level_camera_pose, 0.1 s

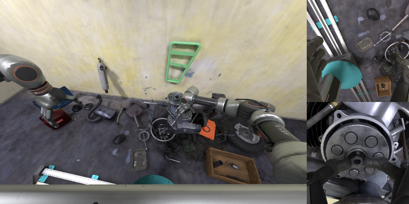R 268 726 519, 0 100 0, -93 0 -37, 17, tips 0 -20 129, 23 85 141, 0 16 130, -23 86 141. L -420 412 291, 0 100 0, 54 0 84, 116, tips 0 67 145, 23 -66 146, 0 -66 147, -23 -66 147. Base. Head 0 49. Camera 1110, 0 75 66, 100 0 0
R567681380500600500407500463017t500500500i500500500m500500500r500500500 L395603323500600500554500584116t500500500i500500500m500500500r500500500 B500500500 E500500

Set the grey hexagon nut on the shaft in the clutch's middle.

R567682380500600500407500463018t500499500m500501500r500501500
